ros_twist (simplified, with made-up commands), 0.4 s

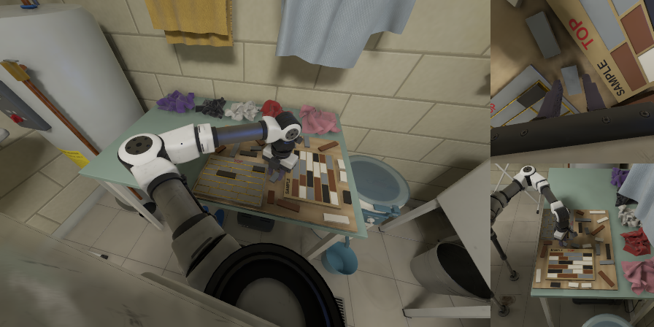R 643 32 816, 0 0 -100, -34 -94 0, 32. Base. Camera 244 24 1321, 62 20 -76, 31 -95 0

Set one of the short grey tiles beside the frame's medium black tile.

twist: {linear: {x: 0.000, y: 0.001, z: -0.012}, angular: {x: 0.00, y: 0.00, z: 0.00}}
gripper: {position: 0.032}
cmd_vel: {linear: {x: 0.000, y: 0.000}, angular: {z: 0.000}}
